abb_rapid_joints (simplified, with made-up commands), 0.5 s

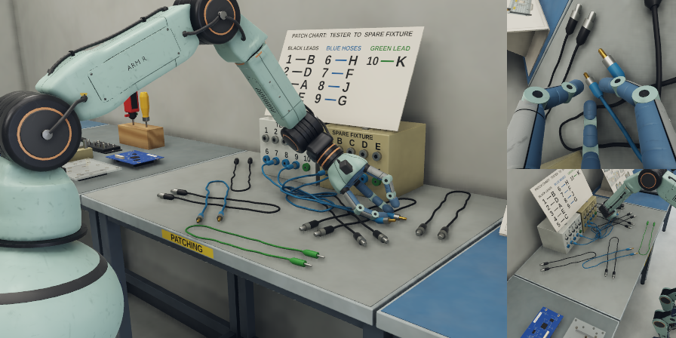R joints 7 51 85 -79 48 -48, 594 -259 21, 20 -76 -62, -15 60 -79, 24, tips 0 -20 147, 19 8 147, -18 8 146. Torso joints 272. Base. Camera -370 -846 415, 67 69 -26, 71 -70 -4
MoveAbsJ [6.7,50.5,84.9,-78.6,47.6,-47.8], v10, fine, tool0;
g_MoveTo 24.4;
Set_thumb [0.0,-19.8,146.8];
Set_index [19.1,8.2,146.7];
Set_middle [-18.2,8.3,146.4];
Set_torso [272.2];
Set_base [0.0,0.0,0.0];

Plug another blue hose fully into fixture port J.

MoveAbsJ [6.9,51.6,84.5,-79.5,47.2,-46.7], v20, fine, tool0;
g_MoveTo 27.2;
Set_thumb [0.0,-19.9,146.8];
Set_index [18.0,17.2,148.2];
Set_middle [-15.9,11.3,146.8];
Set_base [0.1,-0.1,0.0];
